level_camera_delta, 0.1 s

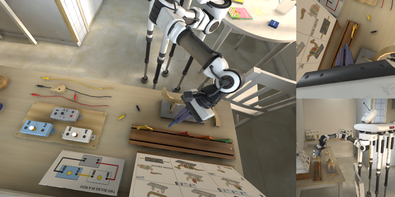R 160 489 179, -43 88 -20, -43 0 90, 5. Base. Camera 1432, 7 88 47, 100 -8 0

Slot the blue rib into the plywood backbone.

R522485512500481499496 B500500500
